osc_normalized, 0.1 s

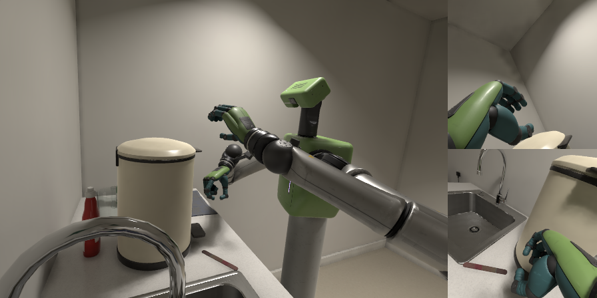R 388 91 171, -6 36 -93, 78 60 19, 14, tips 17 26 107, 18 68 108, 6 43 74, -10 40 66, -21 39 59. L 394 216 451, 56 -78 -29, -25 18 -95, 34, tips 15 -22 124, 21 -71 125, 4 -71 125, -12 -72 122, -27 -74 109. Camera 416 863 496, -5 -98 -17, -100 4 7

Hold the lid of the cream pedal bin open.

[-0.017, 0.090, -0.081, -0.093, -0.021, 0.055, 0.71, 0.000, 0.000, 0.000, 0.000, 0.000, 0.000, 0.000, 0.000, 0.000, 0.000, 0.000, 0.000, 0.000, 0.000, 0.000, 0.014, -0.063, -0.063, 0.090, -0.043, -0.052, 0.30, 0.000, 0.000, 0.000, 0.000, 0.000, 0.000, 0.000, 0.000, 0.000, 0.000, 0.000, 0.000, 0.000, 0.000, 0.000]
